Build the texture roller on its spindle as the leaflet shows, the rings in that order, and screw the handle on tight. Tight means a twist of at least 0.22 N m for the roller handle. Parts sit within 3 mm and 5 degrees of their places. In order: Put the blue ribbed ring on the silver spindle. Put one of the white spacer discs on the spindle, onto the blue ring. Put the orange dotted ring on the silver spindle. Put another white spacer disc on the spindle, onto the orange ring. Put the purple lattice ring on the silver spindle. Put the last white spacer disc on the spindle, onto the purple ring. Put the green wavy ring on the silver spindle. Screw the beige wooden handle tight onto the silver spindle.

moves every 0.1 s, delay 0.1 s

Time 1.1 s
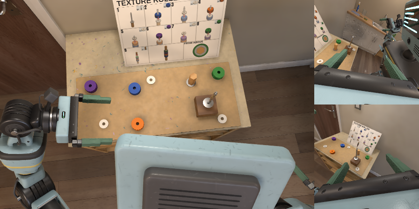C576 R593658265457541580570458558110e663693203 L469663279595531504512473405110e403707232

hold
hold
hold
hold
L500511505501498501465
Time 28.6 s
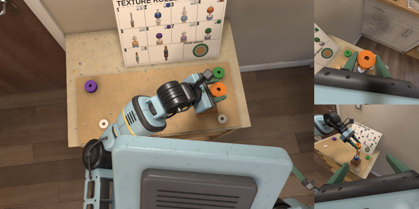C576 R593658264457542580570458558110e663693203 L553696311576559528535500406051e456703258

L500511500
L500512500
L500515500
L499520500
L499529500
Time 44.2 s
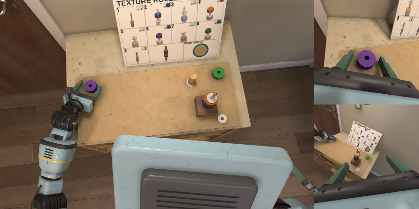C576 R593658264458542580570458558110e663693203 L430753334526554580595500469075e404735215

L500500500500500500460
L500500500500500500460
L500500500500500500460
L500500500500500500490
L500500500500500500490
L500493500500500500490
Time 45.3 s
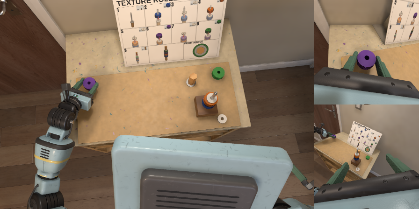C576 R593658264458541580570458558110e663693203 L434738333528554580594500466051e402729218

L547471492500510500500
L550475491500511500500
L552477491499511500500
L552478491499511500500
L552477490500511500500
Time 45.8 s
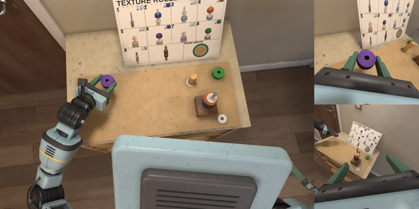C576 R593658264458542580570458558110e663693203 L460723329542554573586500449051e407724227

L551477490500511500500
L551477490500511500500
L551478491500511500500
L551478491500511499500
L551477490500511499500
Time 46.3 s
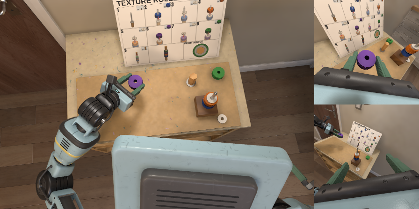C576 R593658264458542580570458558110e663693203 L488710324556554562574500433051e417719239

L551477489500511500500
L551477490500511500500
L551477490500511500500
L550478490500511500500
L551481490501511500500
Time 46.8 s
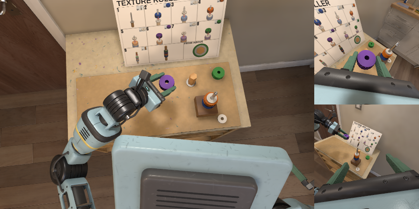C576 R593658264458542580570458558110e663693203 L516698318568554549558500419051e432710251

L553486489501511500500
L554494489500511500500
L554502489500511499500
L547507491500510499500
L535507493500507500500
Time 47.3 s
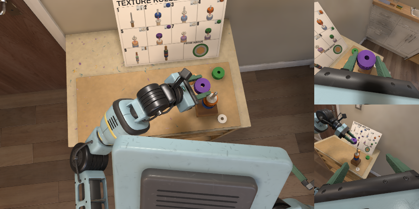C576 R593658264458542580570458558110e663693203 L545694313577554534540500408051e451706257

L522505495500504500500
hold
hold
L499500500
hold
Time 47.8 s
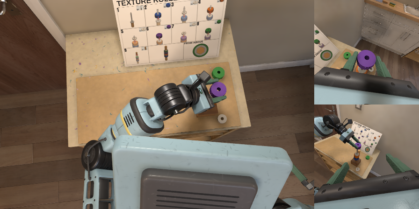C576 R593658264458542580570458558110e663693203 L553696311579554530535500406051e455705257

hold
L500504500
L500508500
L500511500
L500512500
L500515500
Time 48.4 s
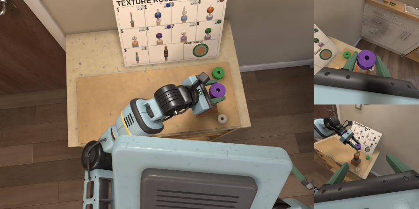C576 R593658264458542580570458558110e663693203 L553700311579554530535500406051e454708257

L500520500
L500528500
L500533500
L500527500
L500516500
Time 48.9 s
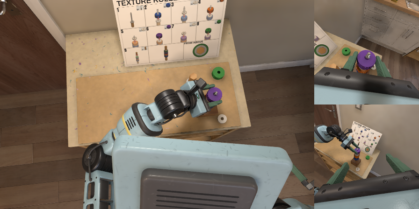C576 R593658264458542580570458558110e663693203 L553713311579554530535500406051e452717254

L500507500
L500502500
hold
hold
R503504512498497501460 L500501500500500501524
R506510525496494502460
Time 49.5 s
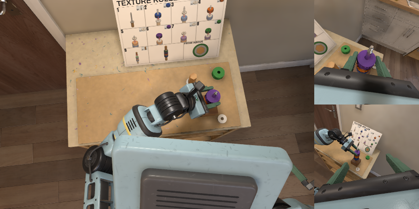C576 R593658265457542580569458559110e663694203 L553716311579553530535500406052e452718253

R506520535494491503460
R505531538493490503470
R499542531492489503500
R494550520492489503500e497515490 L498499499
R490554513493489502500e497514489 L489495496
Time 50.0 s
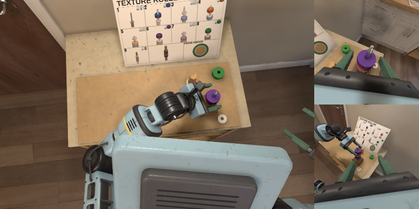C576 R595674282441548565559471575066e663700202 L553716311579554530535500406075e452718253

R488555510493490501500e497508493 L478491493
R488555509492490501500e499506497 L465487494500498500500
R488555508492490501500e500501501 L457484498499496500500
R489556509492491500500e502498506 L454486510499491502500
R489555509493491499500e502496516 L457488520499488502500
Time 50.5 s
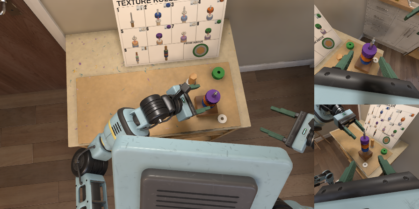C576 R588704288429554545543484589066e662702202 L536710309577555533540500408075e438716251

R487554509493490499500e504495522 L466491521499489502500
R485554509492490498500e505492530 L475494516499491502500
R484553510492491498500e504489537 L487497508499495501500
R483550510493492498500e502491540
R485540508495493498500
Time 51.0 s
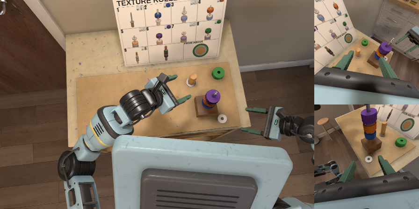C576 R580733294424560523526496596066e664698219 L522706317569557544554500416075e433713250

R489528505497495498500 L500500500
R494515502498497498500
hold
hold
hold
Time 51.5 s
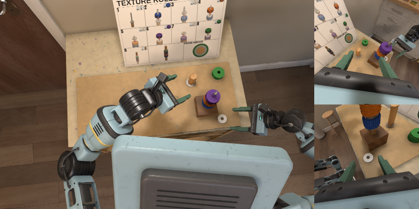C576 R576743296424563515519500598066e664696227 L522706317569557544554500416075e433713250

hold
R495505502
R488510504
R483515505
R482518505
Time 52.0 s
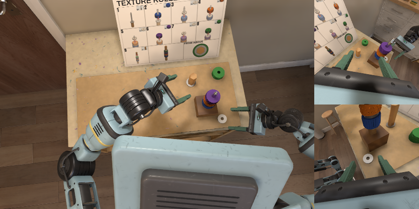C576 R573746297424563515519500598066e663695233 L522706317569557544554500416075e433713250

R486516504
R491513502
R496507501
hold
hold
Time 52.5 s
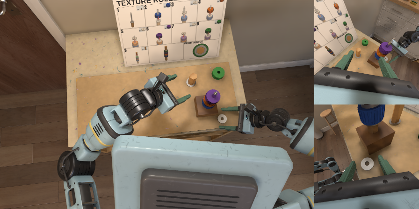C576 R567753299424563515520500598066e661693240 L522706317569557544554500416075e433713250

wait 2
R500500500500500500460
R500500500500500500460
R500500500500500500460
R500500500500500500460
R500500500500500500490
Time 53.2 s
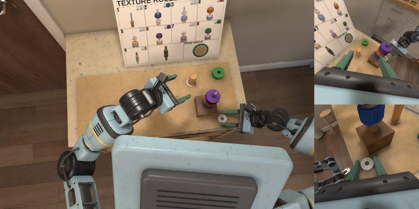C576 R567753299424563515520500598036e661693240 L522706317569557544554500416075e433713250

R500500500500500500490
R500493500500500500490
R500482500
R500469500
R499457501
